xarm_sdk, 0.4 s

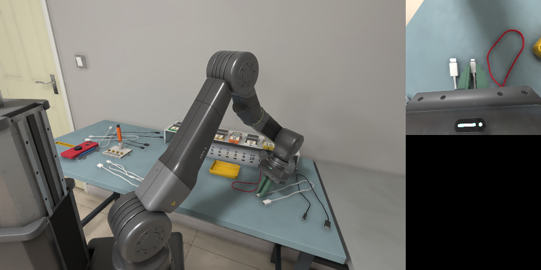R 475 205 17, -37 -11 -92, -29 96 0, 10. Base. Camera 144 -355 505, 15 91 -40, 99 -14 5
arm.set_servo_cartesian([475.4, 204.8, 17.0, -180.0, -22.9, -163.0])
arm.set_gripper_position(76)
base.move(0.0, 0.0, 0.0)

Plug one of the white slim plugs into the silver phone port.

arm.set_servo_cartesian([484.1, 210.5, 54.4, -179.9, -22.8, -170.6])
arm.set_gripper_position(0)
base.move(0.0, 0.1, 0.0)
